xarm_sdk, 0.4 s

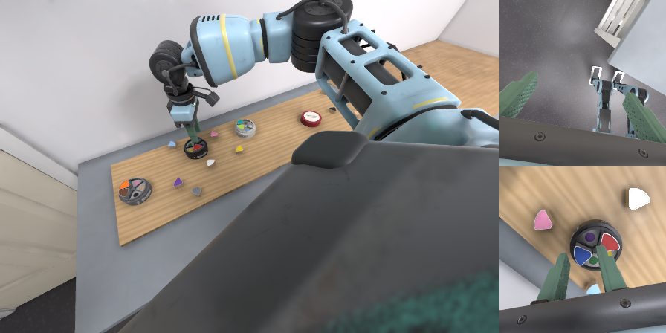R 585 -217 876, 0 -1 -100, -73 69 -1, 35. L 360 318 998, -1 0 -100, 0 -100 0, 110. Base. Head -46 54. Camera 182 -52 1250, 41 -42 -81, -72 -70 0
right.set_servo_cartesian([585.4, -217.0, 875.6, -179.6, -0.1, -133.5])
right.set_gripper_position(270)
left.set_servo_cartesian([360.1, 318.4, 998.3, 179.9, 0.4, 0.0])
left.set_gripper_position(850)
base.move(0.0, 0.0, 0.0)
head.move(-45.8, 54.4)

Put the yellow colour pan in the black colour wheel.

right.set_servo_cartesian([509.8, -268.8, 876.3, -180.5, -0.2, -95.1])
left.set_servo_cartesian([359.8, 318.0, 998.2, 179.9, 0.4, 0.0])
base.move(-0.2, 0.0, 0.0)
